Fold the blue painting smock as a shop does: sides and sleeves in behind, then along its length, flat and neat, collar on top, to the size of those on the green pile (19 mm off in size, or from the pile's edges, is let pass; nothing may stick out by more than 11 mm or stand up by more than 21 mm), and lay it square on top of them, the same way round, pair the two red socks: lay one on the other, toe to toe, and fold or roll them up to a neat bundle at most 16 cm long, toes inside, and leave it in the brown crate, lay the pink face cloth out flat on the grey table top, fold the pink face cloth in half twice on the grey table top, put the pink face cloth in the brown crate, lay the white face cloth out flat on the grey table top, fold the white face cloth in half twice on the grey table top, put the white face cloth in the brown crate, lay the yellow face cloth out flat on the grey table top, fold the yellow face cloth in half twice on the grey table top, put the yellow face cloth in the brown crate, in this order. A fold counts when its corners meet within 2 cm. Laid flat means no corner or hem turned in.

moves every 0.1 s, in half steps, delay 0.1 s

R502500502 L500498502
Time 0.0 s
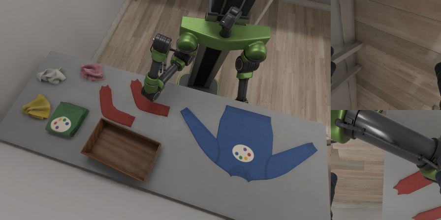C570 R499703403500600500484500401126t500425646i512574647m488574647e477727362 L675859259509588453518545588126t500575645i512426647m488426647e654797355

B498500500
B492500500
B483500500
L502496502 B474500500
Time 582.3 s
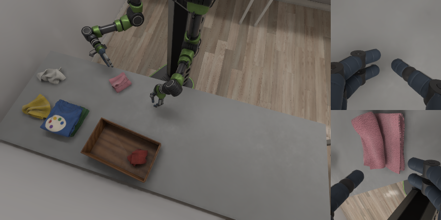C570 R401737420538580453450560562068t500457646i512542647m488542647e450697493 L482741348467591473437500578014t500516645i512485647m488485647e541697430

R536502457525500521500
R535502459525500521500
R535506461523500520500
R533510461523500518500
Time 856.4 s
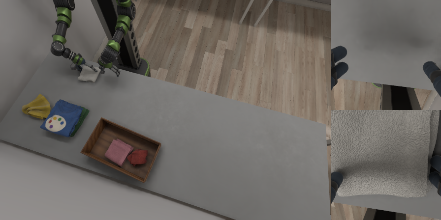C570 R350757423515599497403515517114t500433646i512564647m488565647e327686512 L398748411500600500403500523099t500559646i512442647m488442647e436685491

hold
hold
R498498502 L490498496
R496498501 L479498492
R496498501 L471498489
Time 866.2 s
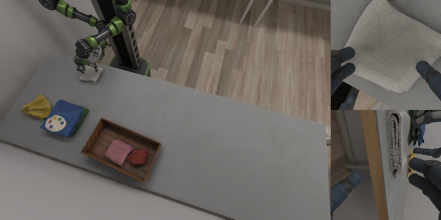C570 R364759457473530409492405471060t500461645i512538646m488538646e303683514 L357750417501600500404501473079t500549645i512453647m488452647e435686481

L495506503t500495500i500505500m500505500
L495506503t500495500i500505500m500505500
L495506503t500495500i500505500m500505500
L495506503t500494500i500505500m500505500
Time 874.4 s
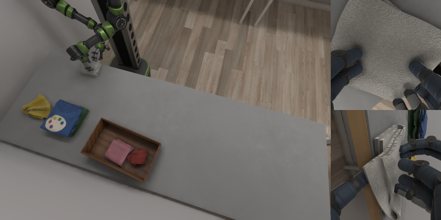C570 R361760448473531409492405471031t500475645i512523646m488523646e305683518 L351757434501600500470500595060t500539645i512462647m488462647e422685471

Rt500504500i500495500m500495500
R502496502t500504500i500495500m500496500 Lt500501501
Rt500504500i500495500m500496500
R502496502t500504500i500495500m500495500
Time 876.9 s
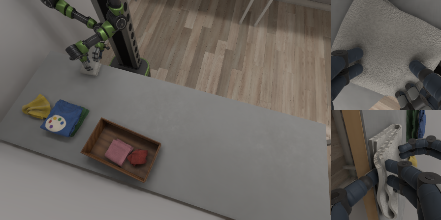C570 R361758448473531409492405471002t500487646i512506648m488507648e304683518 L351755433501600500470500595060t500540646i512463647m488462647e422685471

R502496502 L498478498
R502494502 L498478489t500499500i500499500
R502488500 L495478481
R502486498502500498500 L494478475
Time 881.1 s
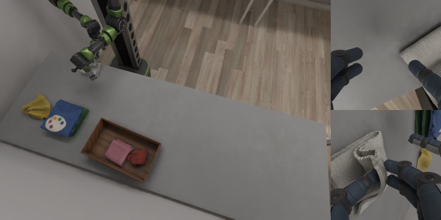C570 R363744435467556424478417448002t500487646i512506647m488507647e312684523 L367741404500600500441500581060t500539646i512462647m488462647e422684463

R496484485509500495500 L550498492500480498500
R494486485509500497500 L550496492498480500500
R496484485507500497500 L550496492498480500500
R496484485507500497500 L550498494500480500500
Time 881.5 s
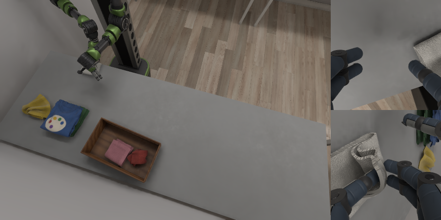C570 R362741432469561427476421444002t500487646i512506647m488507647e314684523 L376741402500600500431500572060t500539646i512462647m488462647e426685466

R496484485507502497500 L550498492500480500500
R496484485509502497500 L550498494500480500500
R496484485509500497500 L548496492498480500500
R495486483509500495500 L543496495500482498500
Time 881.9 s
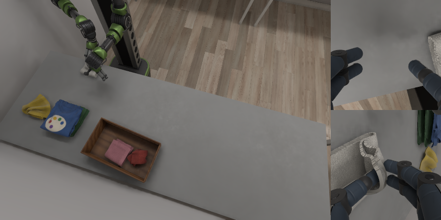C570 R361738429469565430474424441002t500487646i512505647m488507647e316685522 L385741401500600500422500563060t500539646i512462647m488462647e429686470

R493488481509500495500 L537498498500486498500
R494488479509500495500 L531498499500488500500
R494488479509500495500 L527500499498490500500
R494488479509500497500 L529500499500490500500
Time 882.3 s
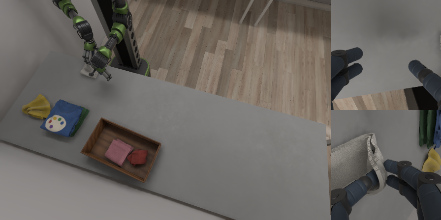C570 R360736426471569434473428436002t500487646i512505647m488507647e319685521 L392740400500600500417500556060t500539646i512462647m488462647e431686472

R494488479509500497500 L529500499500490500500
R494488479509500497500 L529498499500488500500
R494488477509500495500 L529498499498488498500
R494488479509500495500 L529498499498488498500
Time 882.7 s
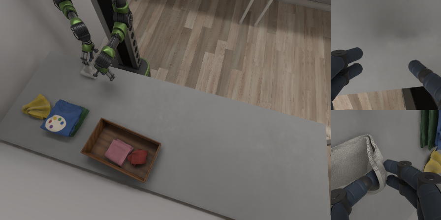C570 R359734421473574438471433432002t500487647i512505647m488507647e323686516 L398740399500600500413500549060t500539646i512462647m488462647e432686475

R494488479509500495500 L527500499500490500500
R494492479509502497500 L520500499500492500500
R494498479507502497500 L514500502500494500500
R494500479507500497500 L508498503
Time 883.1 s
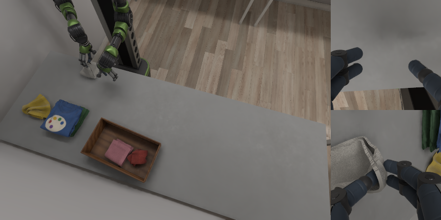C570 R358733417475578442469437429002t500487647i512505647m488506647e325686513 L401740399500600500410500545060t500539646i512462647m488462647e432686476

R493502481 L508498503
R493502481504500499500 L506498503500498500500
R493504481504500499500 L506498503
R493502481505500497500 L506498503500498500500
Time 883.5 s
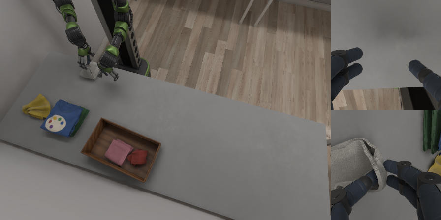C570 R357734413476580445469440427002t500487647i512505647m488506647e328686509 L403740399500600500410500543060t500539646i512462647m488462647e432686477

R493502481505500497500 L506498503500498500500
R495502481505500497500 L506500503
R495502481504500499500 L506500503500498500500
R496502485504500499500
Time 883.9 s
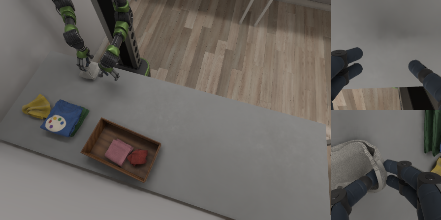C570 R356734409477582447468442425002t500487647i512505647m488506647e329686506 L404740399500600500409500542060t500539646i512462647m488462647e432686477

hold
hold
hold
hold
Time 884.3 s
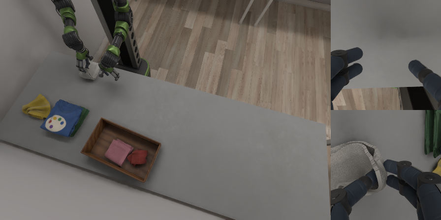C570 R356735408477583449467444424002t500487647i512505647m488506647e330686503 L404741399500600500409500542060t500539646i512462647m488462647e433686477

hold
hold
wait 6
R502502513496500501500
R506504525493498503500
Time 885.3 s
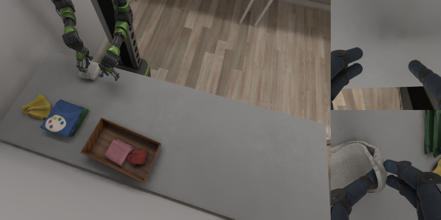C570 R355735408477583448467444424002t500487647i512505647m488506647e330686503 L404741399500600500409500542060t500539646i512462647m488462647e433686477

R508506534491498505500
R508506536489496504500
R507508532489498504500
R507510532489498504500
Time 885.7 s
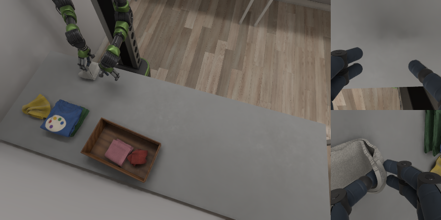C570 R357736412476580444470439427002t500487647i512505647m488506647e328686509 L404740399500600500409500542060t500539646i512462647m488462647e433686477

R507512530489500504500
R507512530489500504500
R507512530489500504500
R507512528489500504500
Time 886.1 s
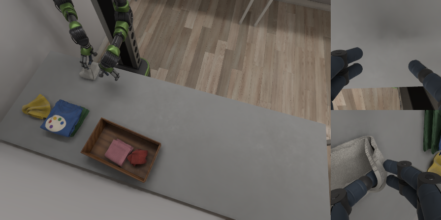C570 R358738418474575439472434431002t500487647i512505647m488506647e325686515 L404741399500600501409500542060t500539646i512462647m488462647e433686477

R507514530489500504500
R507512530489500502500
R507512528491500503500
R506512523493498503500
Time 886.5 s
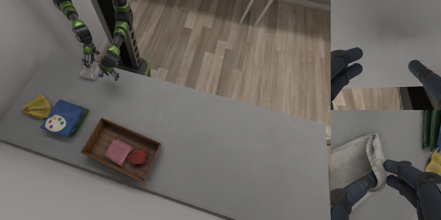C570 R359740423472570434473428436002t500487647i512505647m488507647e320686520 L404741399500600500409500542060t500539646i512462647m488462647e433686477

R506514521493498503500
R504514521493500503500
R506512521493500503500
R504512521494500501500
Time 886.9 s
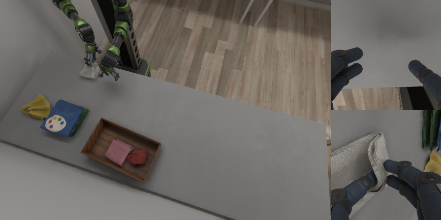C570 R360743426471566431475425439002t500487647i512505647m488507647e318685522 L404741399500600500409500542060t500539646i512462647m488462647e433686477

R504512521494500501500
R504512521493500503500
R506512521493500503500
R505512519493500503500
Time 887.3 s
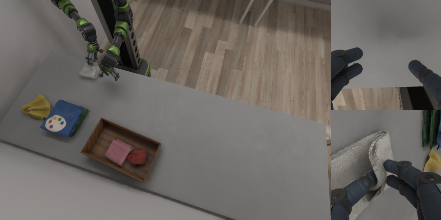C570 R361745429470563429476423441002t500487646i512505647m488507647e316685523 L404740399500600500409500542060t500539646i512462647m488462647e433686477

R505512519
R503512517496500501500
R503512517
R504512515498500502500 L502498502
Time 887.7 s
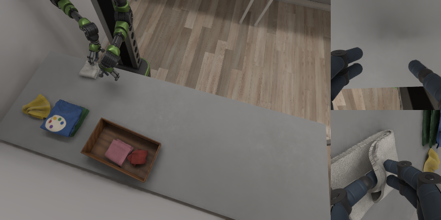C570 R362747433469560426477420444002t500487646i512505647m488507648e314684523 L404741399500600501409500542060t500539646i512462647m488462647e433686477

R506510515498500502500
R506510515496500501500
R504512515
R504512515
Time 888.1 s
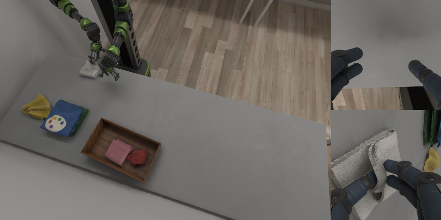C570 R362749435469559426478419445002t500487646i512505647m488507648e313684523 L404740399500600500409500542060t500539646i512462647m488462647e433686477

R504510515498500502500
R504510515
R502508511498500502500
hold
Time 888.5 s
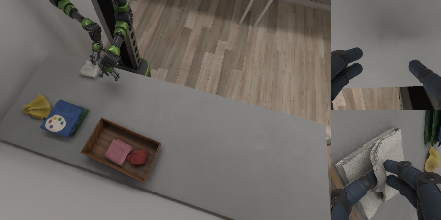C570 R363751437468558425478418447002t500487646i512505647m488507648e312684523 L404740399500600500409500542060t500539646i512462647m488462647e433686477

hold
R500498502
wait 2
R500494502501496506500
R500488500502492513500
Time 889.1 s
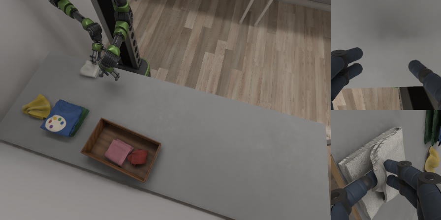C570 R363752438468557424479418447002t500487646i512505647m488507648e312684523 L404740399500600500409500542060t500539646i512462647m488462647e433686477

R500484500503490517500
R500484500503490519500
R500484500503490519500
R498484498503490519500
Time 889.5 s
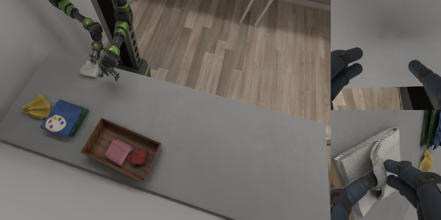C570 R363749437467555423490417445002t500487646i512506647m488507648e313685521 L404740399500600500409500542060t500539646i512462647m488462647e433686477

R498484498505490519500
R496484497507490519500
R499484496507490517500
R499484496505490517500
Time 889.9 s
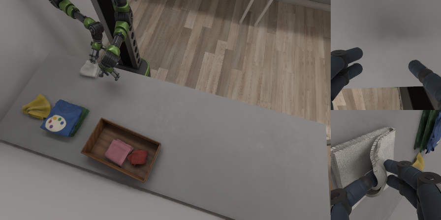C570 R362747437466554423502418442002t500487646i512506647m488507648e314685520 L404740399500600500409500542060t500539646i512462647m488462647e433686477

R499484496505490517500
R497486495505492517500
R498490498504494513500
hold
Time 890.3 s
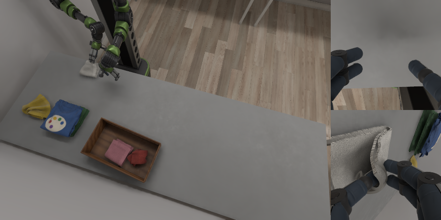C570 R362744436465553423514421440002t500487646i512506647m488507648e316685519 L404740399500600500409500542060t500539646i512462647m488462647e433686477

hold
hold
R499504504499502496500 L484500509498496500500t500496500i500504500m500504500
R501508506498504489500 L469500517498492500500t500488500i500512500m500512500
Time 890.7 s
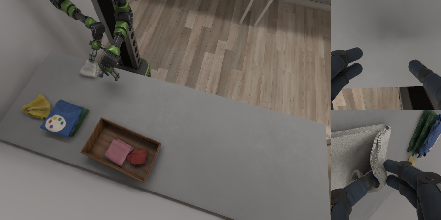C570 R362744435465552423518422439002t500487646i512506647m488507648e317685518 L404740399500600500409500542060t500539646i512462647m488462647e433686477

R501510508496506487500 L457500523500492500500t500488500i500512500m500512500
R501510508496506485500 L455500523500492500500t500488500i500512500m500512500
R501512508496506485500 L455502523500492500500t500495499i500503499m500503499
R501512508496506485500 L455502523500492500500t500487496i500509498m500510498
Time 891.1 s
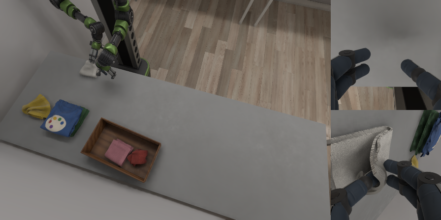C570 R362745436466554423510420440002t500487646i512506647m488507648e315685519 L398741402501600500407500538037t500527646i512473647m488473647e433686480

R501510508496506485500 L455502523500492502500t500496499i500502499m500503499
R503510507498506487500 L455500523500492502500t500490497i500508498m500508498
R503510507498504487500 L455502525500492502500t500504502i500500501m500500501
R501508506500504490500 L455502525
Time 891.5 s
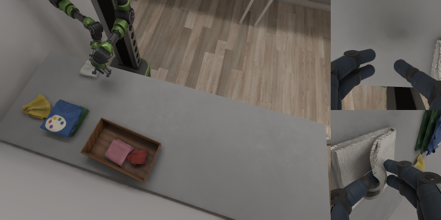C570 R362748437468555423501419441002t500487646i512506647m488507648e313685521 L390741406500600500406500533023t500519644i512479645m488479646e434686482

R501508506499504492500 L455504527500496500500
R501506504499502492500 L455504527500496500500
R502506502499502494500 L455504527
R501506504499502494500 L455504527500496502500
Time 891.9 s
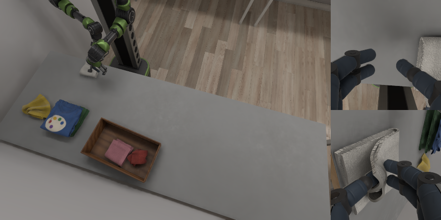C570 R363749438469557424495419442002t500487646i512506647m488507648e313684522 L381742410501600500405501530027t500523646i512479646m488478647e434686483

R503506505499504492500 L455504527500496502500
R503508505501504492500 L455504527
R501506504501504492500 L455504527500496500500
R501506504499502492500 L455502527500496500500
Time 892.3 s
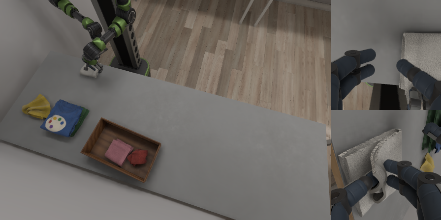C570 R363751438470558425489419442002t500487646i512506647m488507648e312684522 L372743415501600500404500527027t500523646i512479646m488478647e435686483

R501506504499502492500 L457502527500496500500
R503508505499502494500 L459502525500496502500
R501504504501502496500 L471502517
R502502502
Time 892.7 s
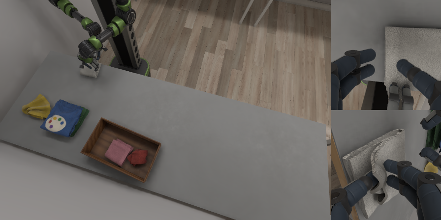C570 R363752439472560425485420442002t500487646i512506647m488507648e311684523 L365744419501600500403501525027t500523646i512479646m488478647e435686482

hold
hold
hold
R500500502498500498500 L493506505
R500500502499502496500 L484512509
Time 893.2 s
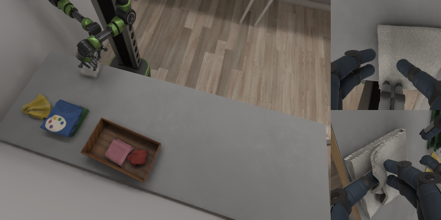C570 R363752439472560425484420442002t500487646i512506647m488507648e311684523 L363744420500600500403500525027t500523646i512479646m488478647e435686482

R499500504 L476516510
R502500502501502496500 L476518510
R502500502501500494500 L476518510
L478518510
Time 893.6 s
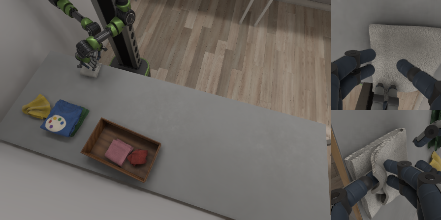C570 R363753439473561425482420442002t500487646i512506647m488507648e311684524 L359747421500600500403500525027t500523646i512479646m488478647e434686480

L485518507
R502498502500502498500 L493518505
L500518502
R502500502 L500516502
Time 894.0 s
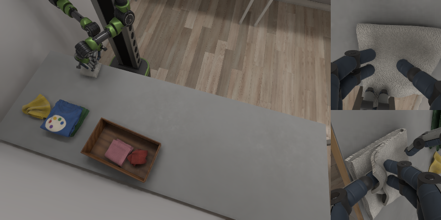C570 R363753439474562426480421442002t500487646i512506647m488507648e311684524 L356750422500600500403500525027t500523646i512479646m488478647e433686480

L500518502
L500518502
L502518502
L502518502
